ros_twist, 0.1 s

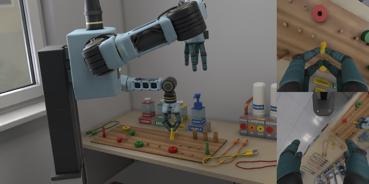R 411 -18 1257, 0 0 -100, 0 100 0, 112, tips 19 -66 131, 19 66 131, -19 66 131, -19 -66 131. L 363 329 889, 1 1 -100, -96 27 0, 7, tips 19 11 130, 19 -12 131, -19 -6 130, -19 6 130. Base. Camera 112 -1282 1482, 6 97 -24, 99 -8 -8

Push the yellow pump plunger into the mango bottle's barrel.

right_twist: {linear: {x: 0.000, y: 0.000, z: 0.000}, angular: {x: 0.00, y: 0.00, z: 0.00}}
right_gripper: {position: 0.112}
right_thumb: {thumb_x: 0.000, thumb_y: 0.000, thumb_z: 0.000}
right_index: {index_x: 0.000, index_y: 0.000, index_z: 0.000}
right_middle: {middle_x: 0.000, middle_y: 0.000, middle_z: 0.000}
right_ring: {ring_x: 0.000, ring_y: 0.000, ring_z: 0.000}
left_twist: {linear: {x: 0.065, y: 0.169, z: 0.152}, angular: {x: 0.20, y: -0.09, z: 0.00}}
left_gripper: {position: 0.000}
left_thumb: {thumb_x: 0.000, thumb_y: 0.000, thumb_z: 0.000}
left_index: {index_x: 0.000, index_y: 0.000, index_z: 0.000}
left_middle: {middle_x: 0.000, middle_y: 0.000, middle_z: 0.000}
left_ring: {ring_x: 0.000, ring_y: 0.000, ring_z: 0.000}
cmd_vel: {linear: {x: 0.000, y: 0.000}, angular: {z: 0.00}}
